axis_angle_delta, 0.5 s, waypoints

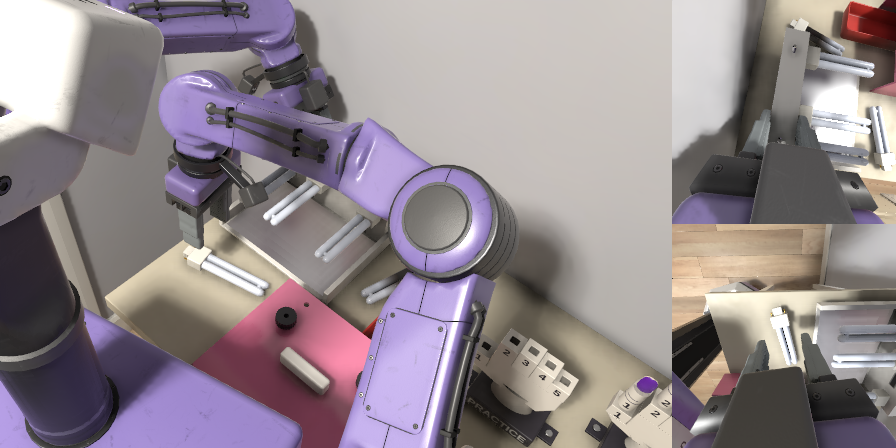R 382 115 89, 0 2 -100, 100 -5 0, 48. L 597 46 92, -12 -57 -82, -98 22 -1, 38. Base. Camera -64 -229 749, 62 22 -75, 45 -89 11

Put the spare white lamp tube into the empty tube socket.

right position: -0.3 0.9 -3.4; rotation: 0.19 0.07 0.98 2.7
left position: 0.1 0.0 -0.8; rotation: 0.63 0.77 -0.01 0.7; gripper: 2.5
base: 0.0 0.0 0.0
